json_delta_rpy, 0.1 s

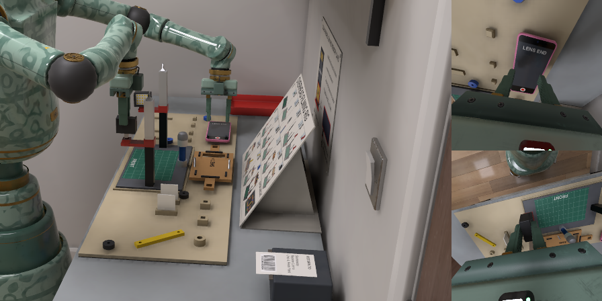R 363 -116 201, -1 0 -100, 0 100 0, 19. L 575 298 64, 0 -21 -98, 100 1 0, 48. Base. Camera 655 -1549 741, -3 92 -39, 100 5 4

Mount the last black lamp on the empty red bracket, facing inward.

{"right": {"position": {"x": -0.2, "y": 0.9, "z": -1.1}, "grip": 0.00}}
